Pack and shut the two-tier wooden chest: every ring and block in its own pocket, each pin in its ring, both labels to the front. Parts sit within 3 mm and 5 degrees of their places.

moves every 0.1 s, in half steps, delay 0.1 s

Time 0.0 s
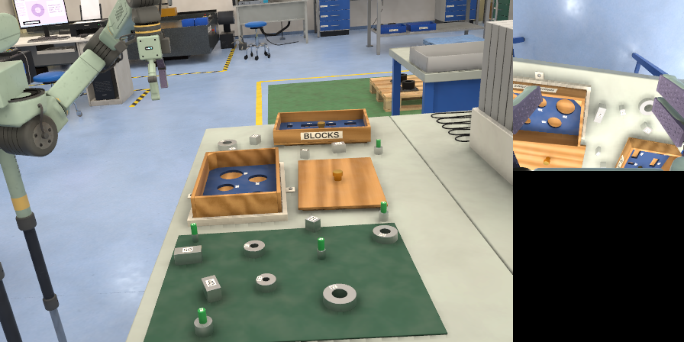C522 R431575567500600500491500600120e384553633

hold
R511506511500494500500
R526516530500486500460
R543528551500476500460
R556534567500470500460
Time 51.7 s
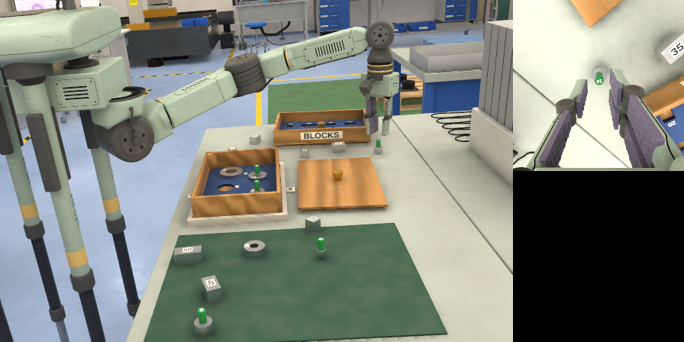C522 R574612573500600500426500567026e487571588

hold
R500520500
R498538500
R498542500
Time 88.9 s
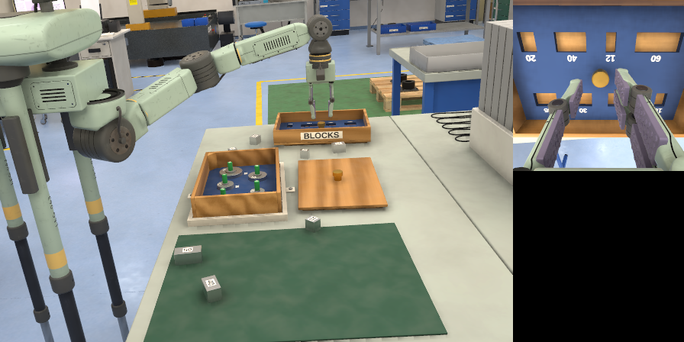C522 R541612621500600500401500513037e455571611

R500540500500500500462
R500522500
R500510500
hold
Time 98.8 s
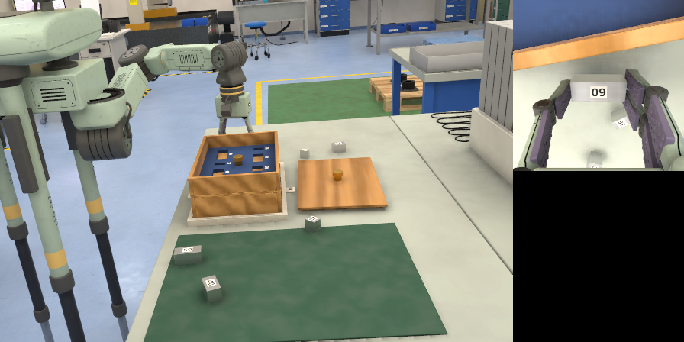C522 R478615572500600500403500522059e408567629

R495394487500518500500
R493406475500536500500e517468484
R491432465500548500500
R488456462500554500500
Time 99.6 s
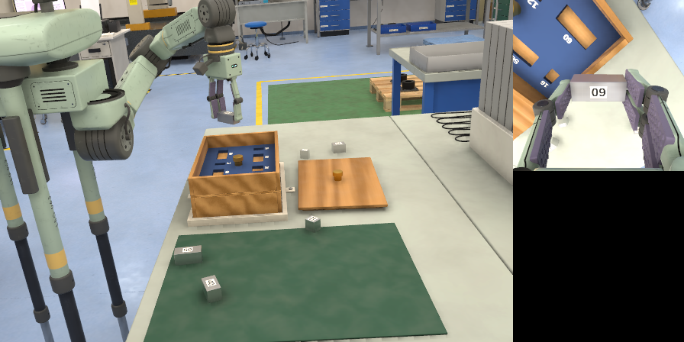C522 R475589560501600500433501575059e418560624

R486496460500558498500e516488491
R486502458500560500500e533506493
R488512458500560500500e542518496
R490524459500556500500e526504495
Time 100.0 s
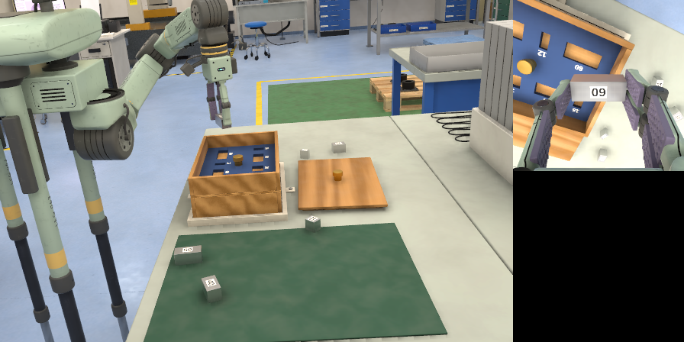C522 R472589551502600500472501596059e424559623

R489546465500548498500e514508499
R491562475500536500500e515524505
R495558487500520500500
R499540496
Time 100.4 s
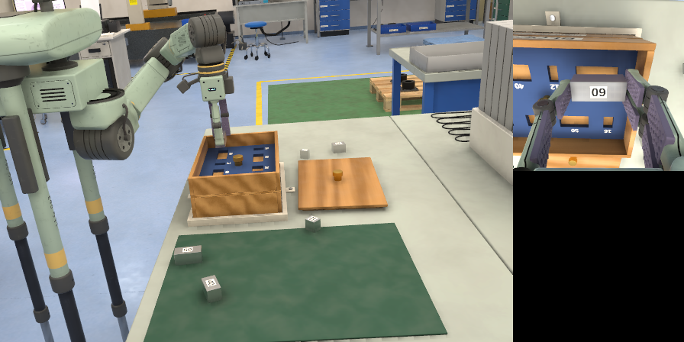C522 R470600545502600500503500600059e429562622

R500520500
hold
R500498500500500500500
hold
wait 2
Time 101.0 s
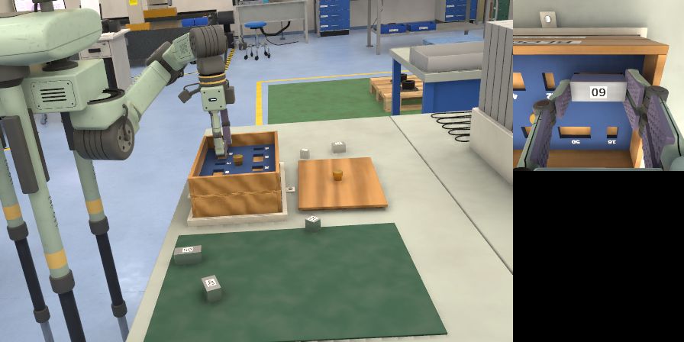C522 R470604545502600499504500600059e430566623

hold
R500500500
R500502500502500500500
R500504500
R500506500
R500510500
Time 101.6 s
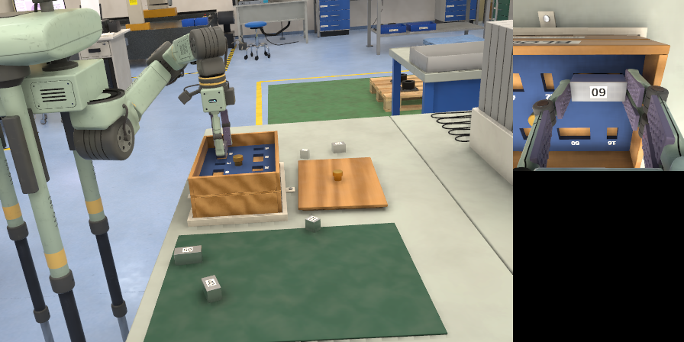C522 R470605545502600500504500600059e430565623

R498512500
hold
R500500500
hold
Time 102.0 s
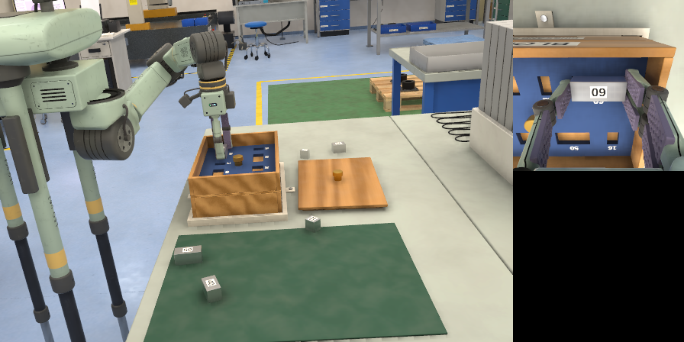C522 R470607545502600500504500600059e430567623

hold
R500500500500500500510
R500500500500500500507
hold
hold
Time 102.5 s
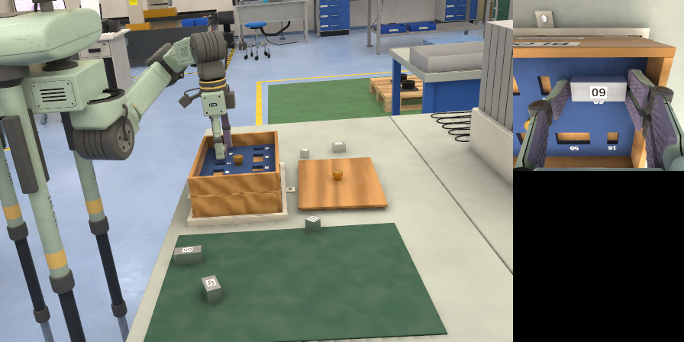C522 R470607545502600500504500600067e430567623

hold
hold
R500470502
R501438506500498500463
R502422528500494500500e475472499
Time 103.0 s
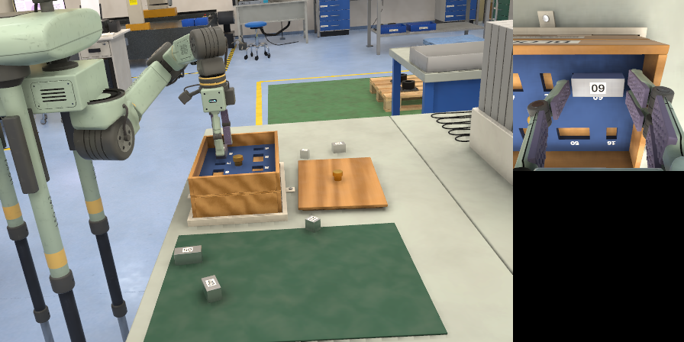C522 R470603545502600500504500600067e430566623

R503428556500488502500e453478507
R507462584498482502500e420484516
R510502600500478502500e407500523
R509528608500474502500e400502518
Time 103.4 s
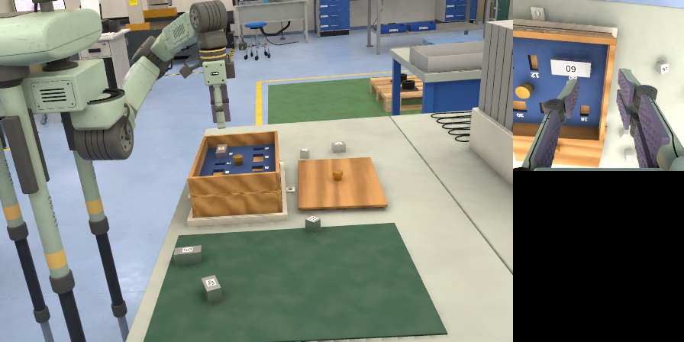C522 R471591558501600500494500600040e420561624

R509538606500474502500e413512515
R508544604500476500500e420508508
R509550596502478500500e431506503
R505564578502482500500e450518504
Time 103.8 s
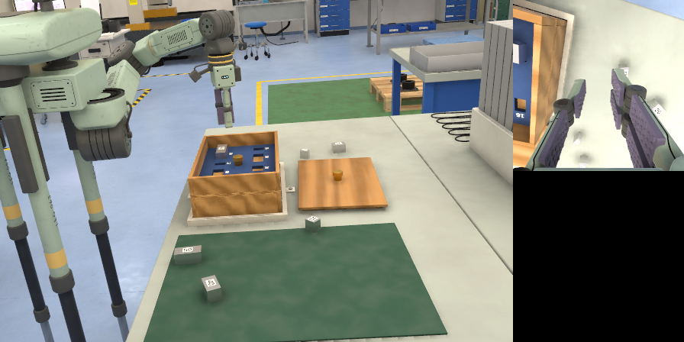C522 R473600580500600499476501597030e401563628

R505574554502488500500e471530508
R503566526
R502546508502498500500
R500522500
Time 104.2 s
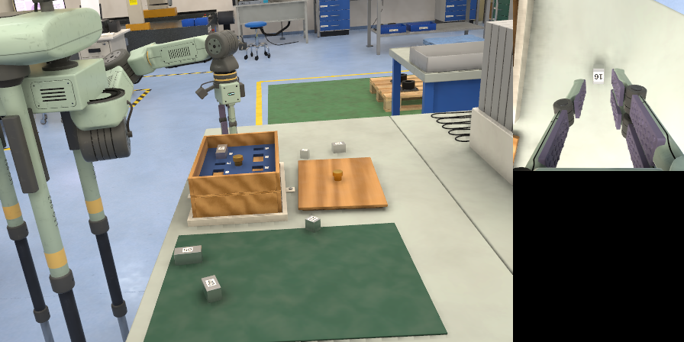C522 R474613590500600500469500595030e394568629

R500506500500500500500
R500500500
hold
R500504500
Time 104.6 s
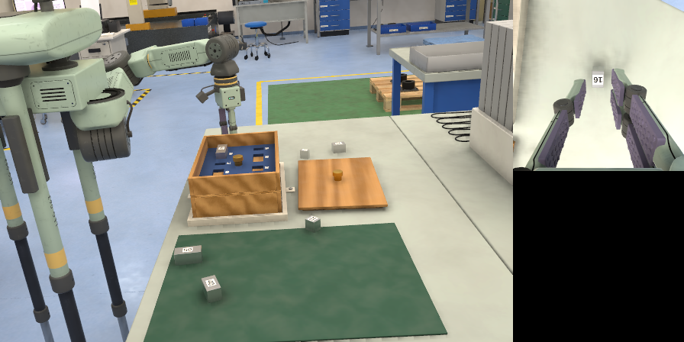C522 R474615590500600500468500595030e394570630

R500518500
R500534498500502500500
R500534498
R498526500500502500479
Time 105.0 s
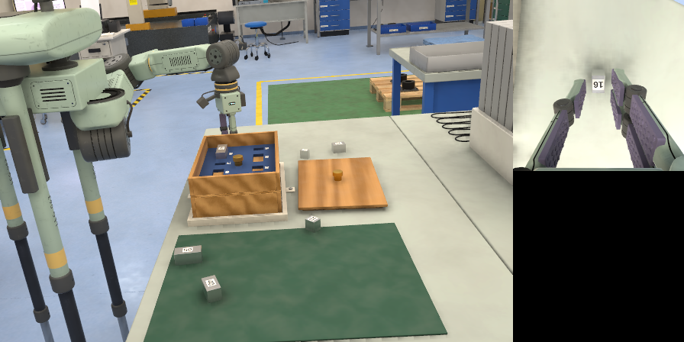C522 R474620590500600500469500595030e394572630

R498516500
R500508500
hold
hold
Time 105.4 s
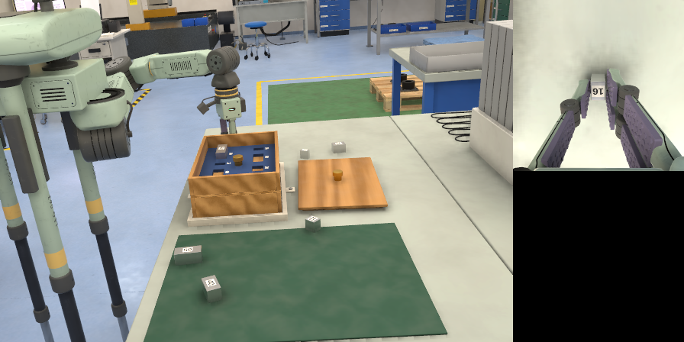C522 R473623590500600500470500595016e393574631

hold
hold
hold
R500474500
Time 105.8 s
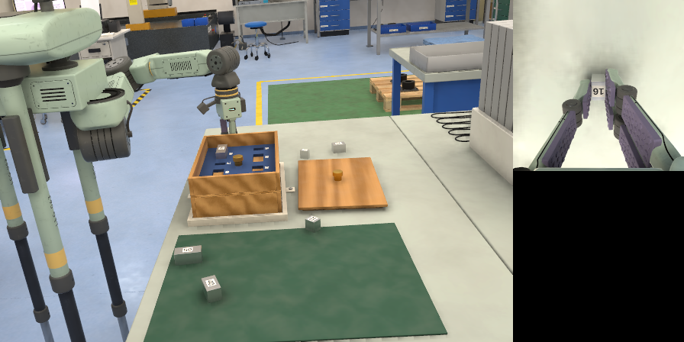C522 R473623590500600500470500595015e393574631

R502444498
R506420487500502500500
R511412475500506500500
R520414457500510500500e544446483
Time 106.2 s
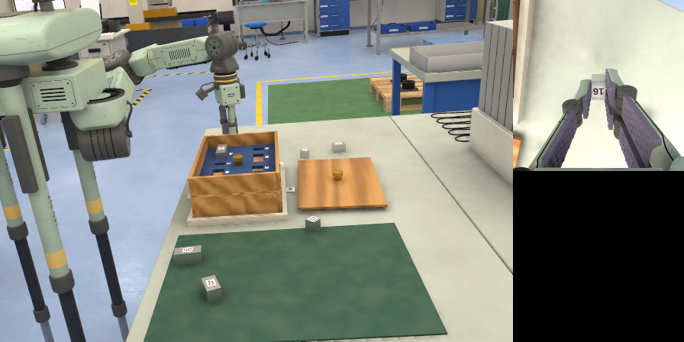C522 R474610588500600500471500596015e395569630

R527428442500514500500e557448480
R534444426500518500500e569454478
R539458419500520500500e581466478
R540464415500522500500e591480478
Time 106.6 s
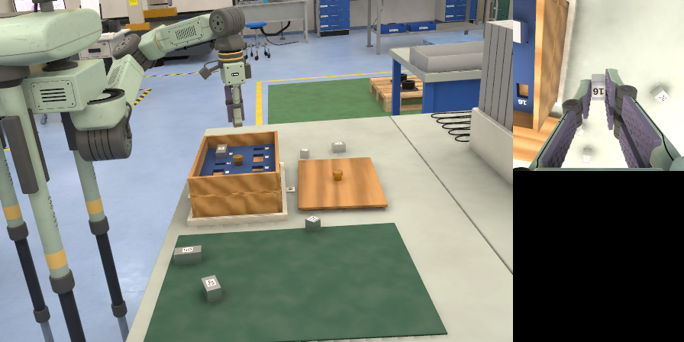C522 R480596575500600500482500598015e406559626

R540468413498522500500e599494476
R540486413498522500500e595498473
R540506415498520498500
R528538437500514498500
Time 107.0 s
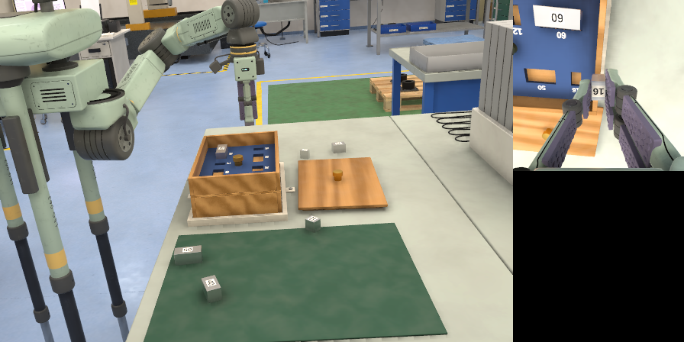C522 R489591557499600500498500600015e427555620

R517560462500510498500
R507556486
R503538495
R500518500
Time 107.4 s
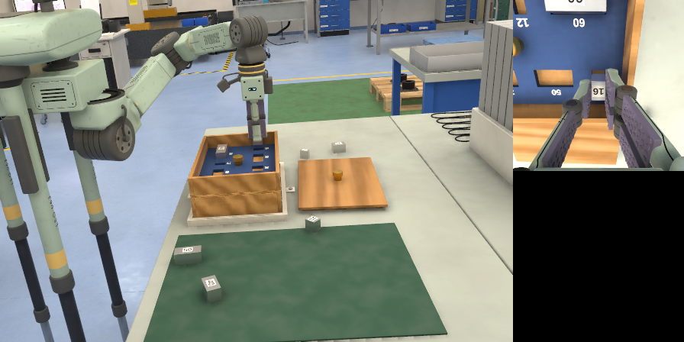C522 R492602549500600500504500600015e436558618

hold
hold
R500500500
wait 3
R500502500
R500504500
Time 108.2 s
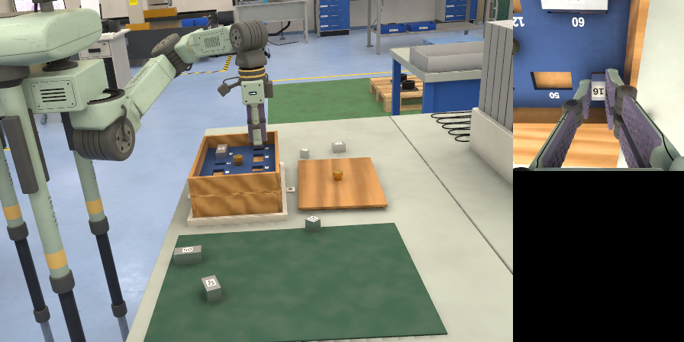C522 R492603549500600500504500600015e436560618

R500506500
R500508500
R500510500
R500512500
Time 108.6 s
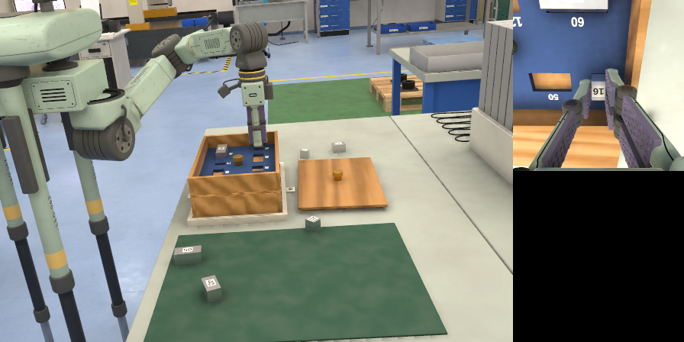C522 R492605549500600500504500600015e436560618

R500508500
hold
hold
R500500500500500500510
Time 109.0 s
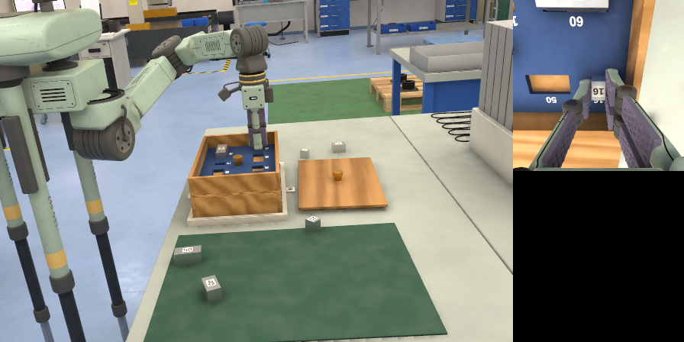C522 R492606549500600500504500600015e436561619

R500500500500500500507
hold
hold
hold
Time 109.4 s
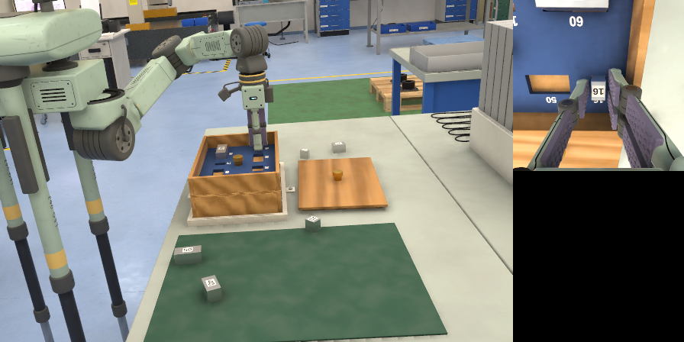C522 R492606549500600500504500600022e436561619

hold
R500470500500498500500
R503438504500492500500e493466487
R512426510500472500500e488452482
R520436517500452500503e486450480
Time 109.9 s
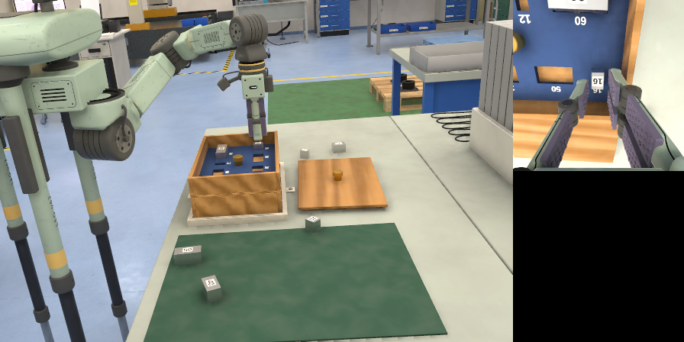C522 R493598550501600500499500600022e436558618

R524456520500442500500e497474486
R524476520500440500500e507496495
R524490520500440500500
R524496520500440500500e504496497
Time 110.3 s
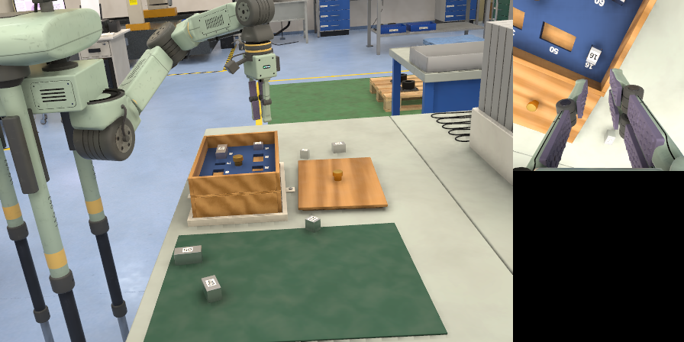C522 R498589554501600500458501591025e435552615

R525500522500438500500e508506498
R524504520500440500500e504500497
R525506522500438500500e506502499
R525508522500438500500e511510502
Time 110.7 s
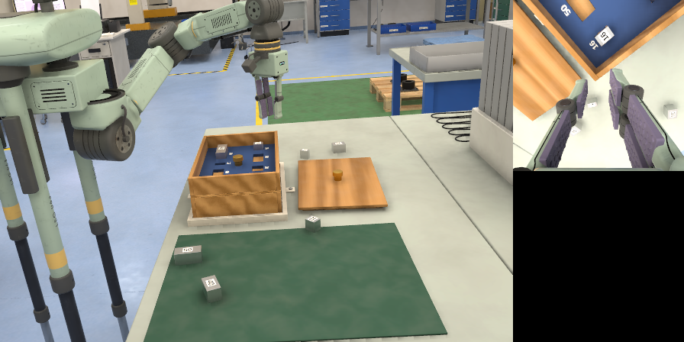C522 R503590558500600500422500563025e436551614

R527510521500438500500e506504499
R524510520500440500500e501494496
R524508520500438500500e510510500
R524510520500438500500e513512502
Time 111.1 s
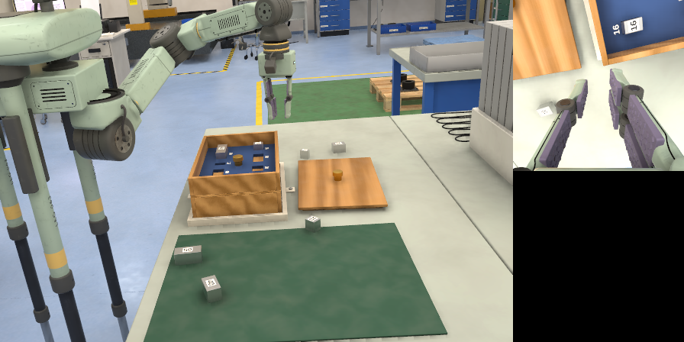C522 R509591563500600499402500521025e437552614

R524512520500440500500
R525510522502440500500
R525514522502438500500e510512500
R525516522500438500500e513520504
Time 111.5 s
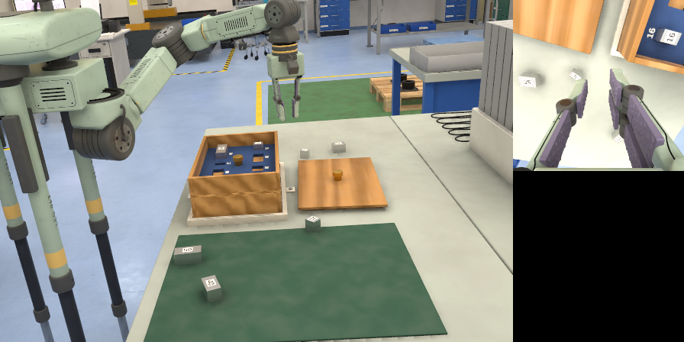C522 R514594567500600500403500476025e439552613

R524520520500438500500e508510500
R524522520502440498500
R524530520502438500500
R524540520500440500500e513526506
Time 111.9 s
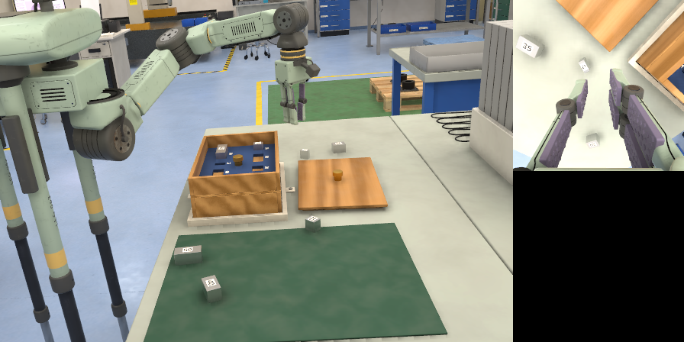C522 R519598572500600500424500435025e441555613

R522558518500446500500e515542513
R519570515500454498500
R512560508500472498500
R503546504500488500500
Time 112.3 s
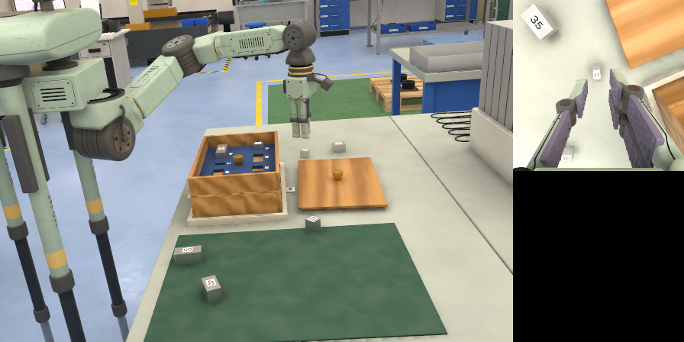C522 R524611575500600500453500412025e443560615

R500524502
hold
hold
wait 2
R500518500
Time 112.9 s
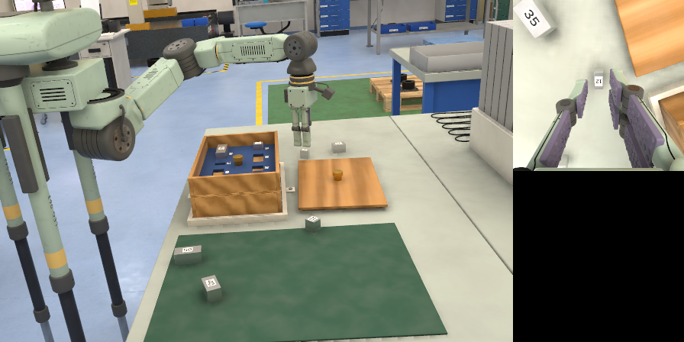C522 R524615575500600500455500411025e444563616

R498534500
R498538500
R500526500500500500481
R500516500
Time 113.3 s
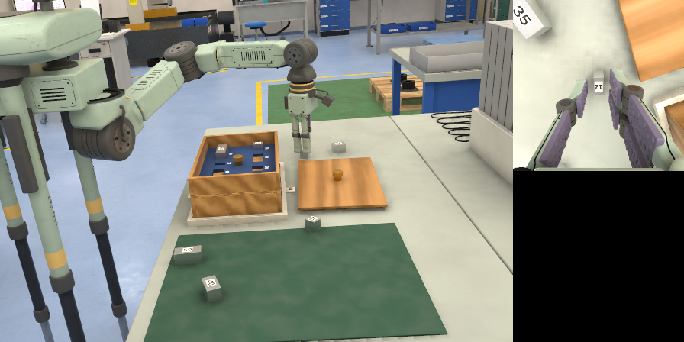C522 R524621575500600500455500411025e444565617

hold
hold
hold
hold
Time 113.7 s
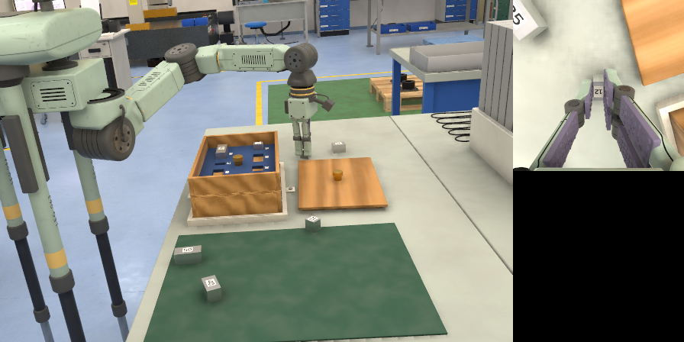C522 R524623575500600500455500411012e444566617

hold
R500500500
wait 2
R500470500
R500436500
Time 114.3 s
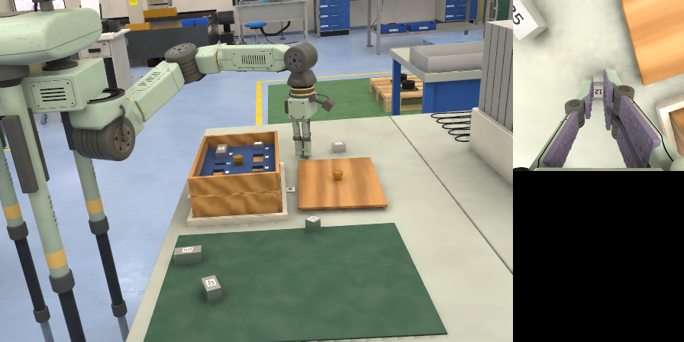C522 R524623575500600500455500411011e444566617

R498408498
R495396497502498500500
R480396483500494500500
R463410467500492500500
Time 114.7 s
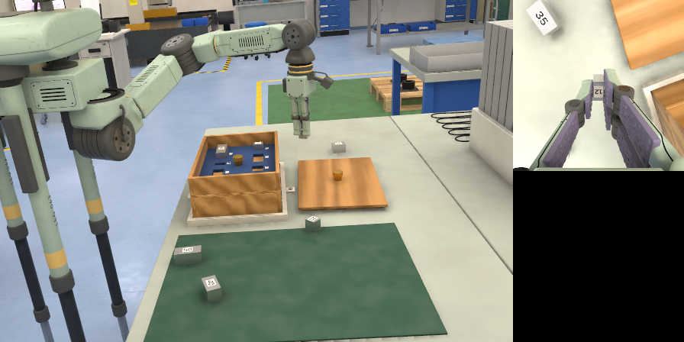C522 R523605575500600500455500410011e443558614

R443436450500488502500e481476496
R428462437500484502500e483496505
R419484430498480502500
R417496429498480502500e482498510
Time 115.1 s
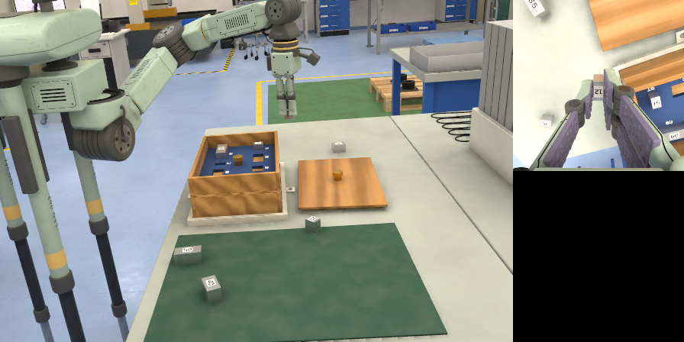C522 R512591565500600500463501407011e439552613

R414502425498480502500e492506510
R414502425498482502500e492496502
R414502425499482504500e498496498
R414502427499480504500e507500496
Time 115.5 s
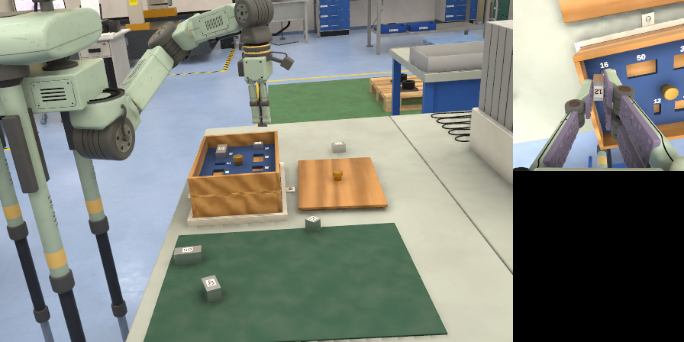C522 R494590550500600500477500403011e435551614

R416504427498480502500e511496492
R421512430498482502500e520504490
R433536442498486502500e523510493
R453558456498490502500e530526498
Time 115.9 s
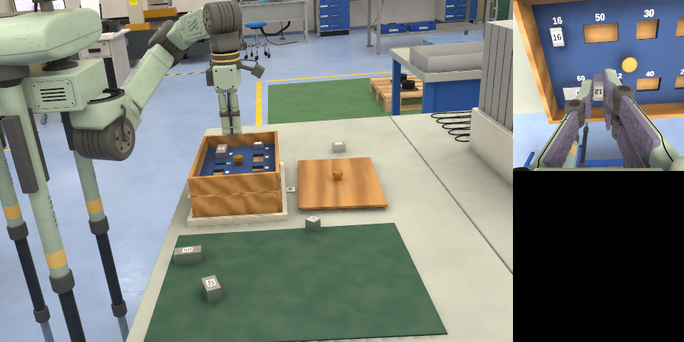C522 R476591535499600501491500400011e437550613

R473558475498494502500e535542503
R488544490e526540507
R498522498
hold
